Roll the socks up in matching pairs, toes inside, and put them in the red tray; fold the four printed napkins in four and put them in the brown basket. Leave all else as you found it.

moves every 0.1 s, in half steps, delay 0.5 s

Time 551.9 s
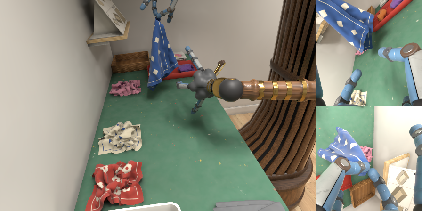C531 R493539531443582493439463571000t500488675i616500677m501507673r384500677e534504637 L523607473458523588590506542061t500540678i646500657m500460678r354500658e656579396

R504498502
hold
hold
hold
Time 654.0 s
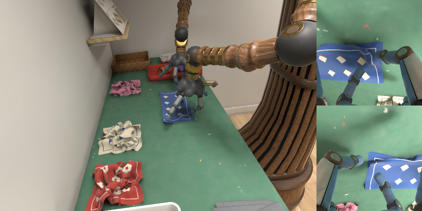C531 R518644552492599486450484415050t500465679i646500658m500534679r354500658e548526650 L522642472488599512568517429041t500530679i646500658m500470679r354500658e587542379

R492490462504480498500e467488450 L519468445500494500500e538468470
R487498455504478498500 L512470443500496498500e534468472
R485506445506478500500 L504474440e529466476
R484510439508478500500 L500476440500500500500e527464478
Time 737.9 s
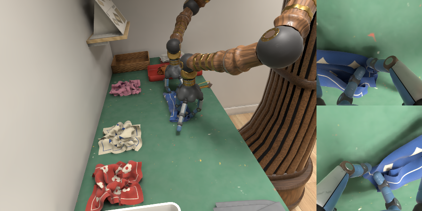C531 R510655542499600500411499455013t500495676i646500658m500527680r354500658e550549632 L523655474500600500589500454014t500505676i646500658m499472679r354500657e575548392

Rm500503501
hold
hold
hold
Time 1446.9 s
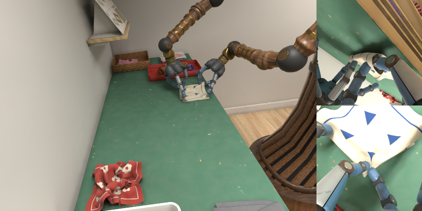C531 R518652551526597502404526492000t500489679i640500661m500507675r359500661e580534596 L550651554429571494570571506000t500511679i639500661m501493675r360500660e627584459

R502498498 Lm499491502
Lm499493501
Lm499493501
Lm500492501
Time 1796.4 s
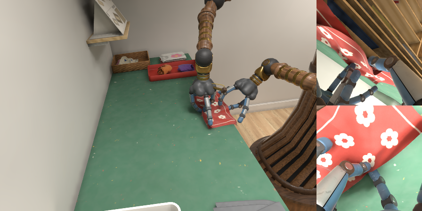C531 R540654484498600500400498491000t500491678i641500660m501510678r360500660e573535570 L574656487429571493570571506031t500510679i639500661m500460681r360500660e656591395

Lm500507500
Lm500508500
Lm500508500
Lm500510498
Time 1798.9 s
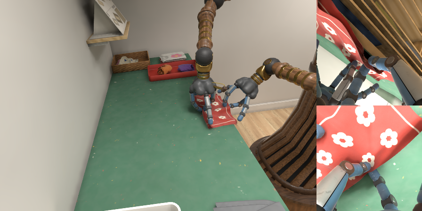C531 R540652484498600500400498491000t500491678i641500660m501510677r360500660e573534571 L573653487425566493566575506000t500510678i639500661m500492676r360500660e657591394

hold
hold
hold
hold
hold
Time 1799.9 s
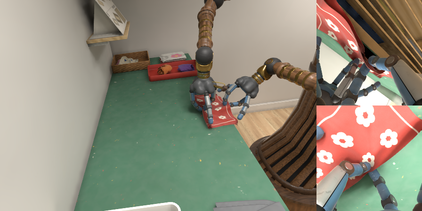C531 R541652484498600500400498491000t500491678i641500660m501510677r360500660e573534571 L573651487424564493564577506000t500510679i639500661m500493676r360500660e656591394

hold
hold
hold
hold
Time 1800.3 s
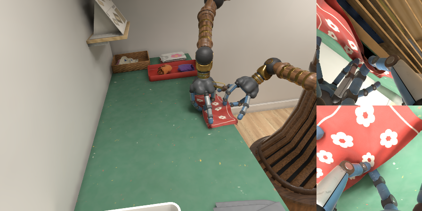C531 R541652484498600500400498491000t500491678i641500660m501510677r360500660e573534571 L573651487424564493564577506000t500510679i639500661m500493676r360500660e656591394

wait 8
R500484502499500492500 L500486500502500496500
R498472502501500486500 L498474500502500494500
R496468502501500484500e491486485 L496470500499500492500
R500468500501500482500 L498470498499500492500
R498468502501500482500 L498468498502500494500
R500472502501500484500 L498472498502500494500
R500482502 L500484500
hold
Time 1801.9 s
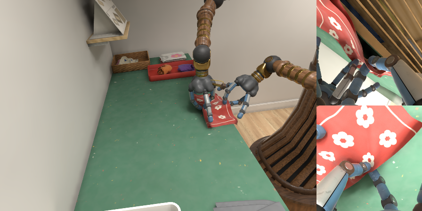C531 R541648484505600501401505491000t500491678i641500660m501510677r360500660e572532571 L572648487426566493566575506000t500510679i639500661m500493676r360500660e656591394

L502498502
hold
hold
hold
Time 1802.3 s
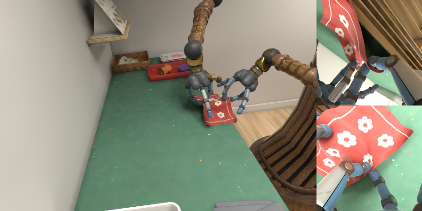C531 R540642484517599501402517491000t500491678i641500660m501510677r360500660e571530569 L571642487429570494570571506000t500510679i639500661m500493676r360500660e656590393

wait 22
R508500501 L508500501
R514502503 L514502501
R518502503 L516502501
R518502501 L516502501
R516502501 L516502501
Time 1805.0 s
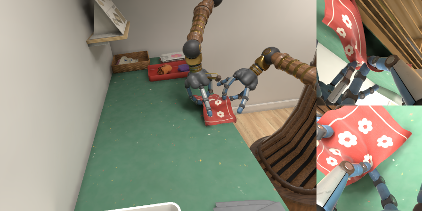C531 R540642484517599501402517491000t500491678i641500660m501510677r360500660e571530569 L571642487429570494570571506000t500511679i639500661m500493676r360500660e656590393

R514502503 L514504501
R510508503500500502500 L510510501
R506514502500500504500 L506518502
R506518500500500506500e502504496 L504520502
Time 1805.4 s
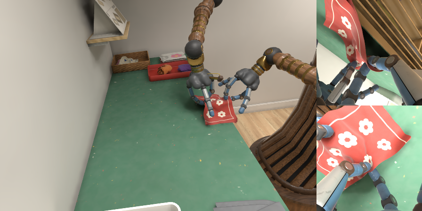C531 R543642484517599501402517491000t500491678i641500660m501510677r360500660e572531571 L574643487429570494570571506000t500511679i639500661m500493676r360500660e656590393

R504518500498500506500e500502496 L502520502
R502516500498500506500e502506498 L502520500
R502516502500500506500 L502520500
R504516500499500508500 L504520500
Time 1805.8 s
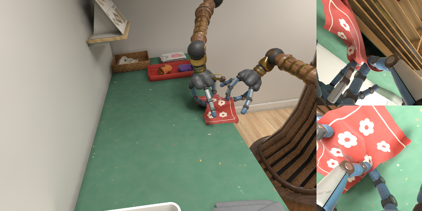C531 R545645485515599501402515491000t500491678i641500660m501510677r360500660e572532571 L576645487429570494570571506000t500511679i639500661m500493676r360500660e656590393

R504516500499500508500 L504520502
R504516502498500506500 L502520502
R504516500498500506500 L502518502
L502512500
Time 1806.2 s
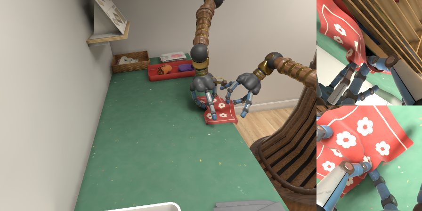C531 R545649485511599501401511491000t500491678i641500660m501510677r360500660e572533571 L576650488429570494570571506000t500511679i639500661m500493676r360500660e657591393

hold
hold
hold
hold
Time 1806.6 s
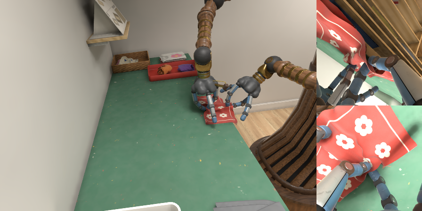C531 R546653485506600500401506491000t500491678i641500660m501510677r360500660e573535572 L577655488429570494570571506000t500511679i639500661m500493676r360500660e657591394

hold
Lm500493501
hold
Lm500493501
Lm500493501
Lm500493500
Lm500493500
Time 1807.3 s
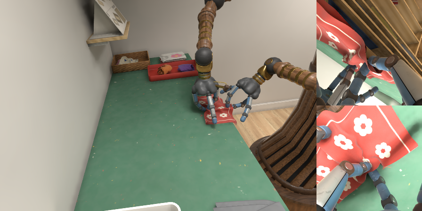C531 R546653485505600500401505491000t500491678i641500660m501510677r360500660e574535572 L577655488429570494570571506000t500511679i639500661m500493676r360500660e657591394

Lm500493500
Lm500493500
Lm500493500
Lm500493499
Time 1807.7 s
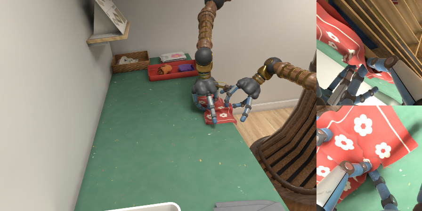C531 R546653485505600500401505491000t500491678i641500660m501510677r360500660e574535572 L577655488429570494570571506003t500506676i639500661m500484677r360500660e657591394

Lm500491500
Lm500490501
Lm500488502
L502506500m500488502
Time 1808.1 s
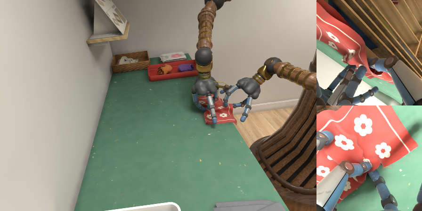C531 R546653485505600500401505491000t500491678i641500660m501510677r360500660e574535572 L577655488429570494570571506011t500506676i639500661m500476676r360500660e657591394

L502512500m500488502
L504516502m500488501
L504516502
L504516500
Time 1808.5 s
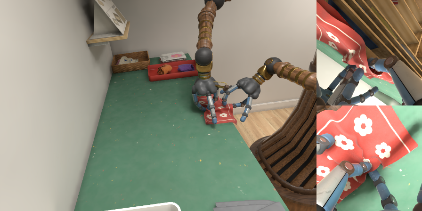C531 R546653485505600500401505491000t500491678i641500660m501510677r360500660e574535572 L577655488429570494570571506021t500506676i639500661m500465677r360500660e657591394

L502514500
L502508500
hold
hold
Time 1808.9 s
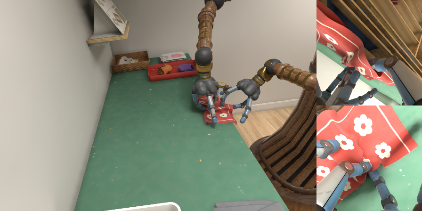C531 R546653485505600500401505491000t500491678i641500660m501510677r360500660e574535572 L577658488429570494570571506035t500506676i639500661m500451679r360500660e657591394

hold
Lt500504503
hold
L502500502
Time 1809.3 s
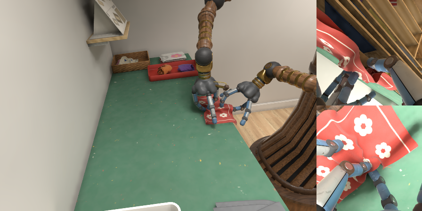C531 R546653485505600500401505491000t500491678i641500660m501510677r360500660e574535572 L577661488429570494570571506039t500506676i639500661m500448679r360500660e657591395

hold
hold
L502498500
hold
hold
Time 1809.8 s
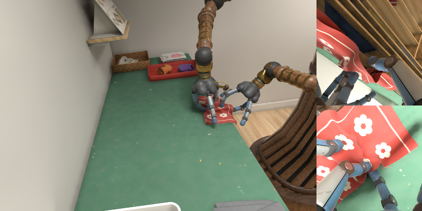C531 R546653485505600500401505491000t500491678i641500660m501510677r360500660e574535572 L577661488429570494570571506042t500509679i639500661m500448679r360500660e657591395

hold
L498498500498500504500
L494498500499500508500
L492498501499500510500
L494498500499500512500
L494498498499500512500
L492498499501500510500
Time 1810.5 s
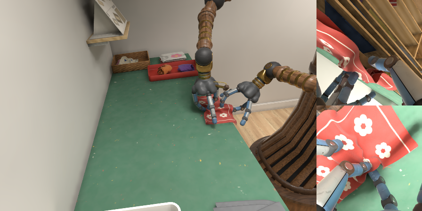C531 R546653485505600500401505491000t500491678i641500660m501510677r360500660e574535572 L577661488429570494569572506042t500510679i639500661m500448679r360500660e657591395

L494492500500500502500
L498486500500500494500
L500484500501500490500e506500500
L500484498501500490500
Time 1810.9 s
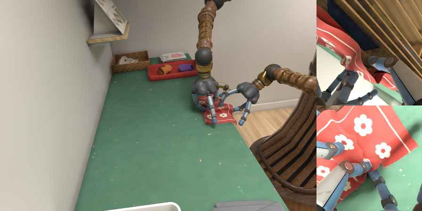C531 R546653485505600500401505491000t500491678i641500660m501510677r360500660e574535572 L575660488423564493563577506042t500510679i639500661m500448679r360500660e657592395

L500484500501500490500
L500486500501500490500
L500492500
L500496502500500498500
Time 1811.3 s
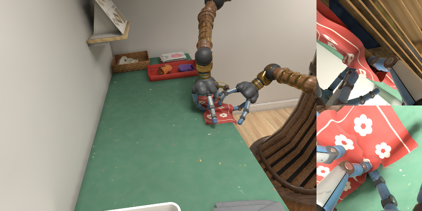C531 R546653485505600500401505491000t500491678i641500660m501510677r360500660e574535572 L574658488425566493565576506042t500510679i639500661m500448679r360500660e657591395

hold
hold
hold
Lm500508501
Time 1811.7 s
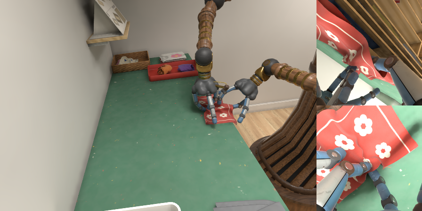C531 R546653485505600500401505491000t500491678i641500660m501510677r360500660e574535572 L573656487429570494570571506042t500510679i639500661m500448679r360500660e657591395

Lm500507502
Lm500507502
Lm500507502
Lm500507501
Lm500507501
Lm500507501
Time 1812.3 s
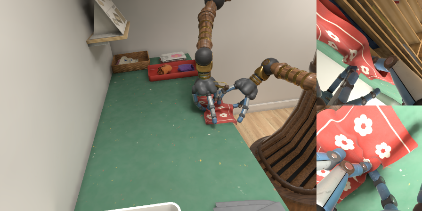C531 R546653485505600500401505491000t500491678i641500660m501510677r360500660e574535572 L573656488429571494570571506039t500510679i639500661m500451679r360500660e657591395

Lm500507501
Lm500507501
Lm500507500
Lm500508500
